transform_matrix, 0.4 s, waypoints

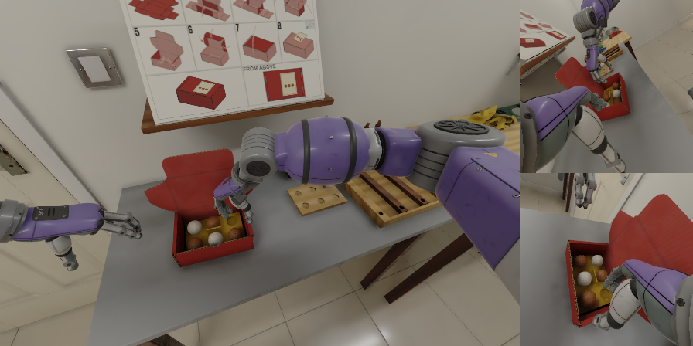R 477 -46 104, -13 -18 -97, 68 70 -22, 53, tips 15 13 125, 24 81 125, 6 81 125, -10 41 66. L 438 230 146, 2 -8 -100, -34 94 -8, 96, tips 15 12 123, 24 -106 124, 6 -106 125, -10 -40 67. Base. Head -15 42. Camera 164 -21 530, 72 -19 -67, -26 -97 0
right matrix: -0.723 0.677 -0.134 0.477 0.690 0.702 -0.177 -0.046 -0.026 -0.221 -0.975 0.104; gripper: 0.053; thumb: 0.015 0.013 0.125; index: 0.024 0.081 0.125; middle: 0.006 0.081 0.125; ring: -0.010 0.041 0.066
left matrix: -0.941 -0.337 0.021 0.438 -0.338 0.938 -0.076 0.230 0.006 -0.078 -0.997 0.146; gripper: 0.096; thumb: 0.015 0.012 0.123; index: 0.024 -0.106 0.124; middle: 0.006 -0.106 0.125; ring: -0.010 -0.040 0.067
base: 0.000 0.000 0.000
head: -0.262 0.732

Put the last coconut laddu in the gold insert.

right matrix: -0.758 0.652 0.028 0.463 0.645 0.755 -0.120 -0.191 -0.099 -0.073 -0.992 0.122; gripper: 0.064; thumb: 0.015 0.008 0.124; index: 0.024 0.087 0.125; middle: 0.006 0.087 0.125
left matrix: -0.941 -0.337 0.021 0.438 -0.338 0.938 -0.075 0.230 0.006 -0.077 -0.997 0.146; thumb: 0.015 0.012 0.122; ring: -0.010 -0.040 0.066
